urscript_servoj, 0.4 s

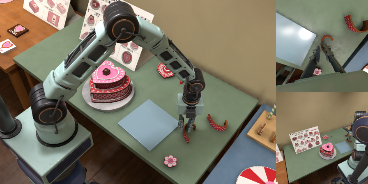R joints 30 40 -11 103 12 38 -86, 424 -304 50, 0 0 -100, 63 -78 0, 18. Torso joints 417. Base. Camera -253 -627 1074, 51 44 -74, 65 -76 -1
servoj([0.5155, 0.7028, -0.1872, 1.7906, 0.2016, 0.6674, -1.4971])
rq_move(223)
set_torso([0.417])
set_base([0.000, 0.000, 0.0000])

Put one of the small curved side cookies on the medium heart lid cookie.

servoj([0.5228, 0.7343, -0.1770, 1.7918, 0.2070, 0.6326, -1.5016])
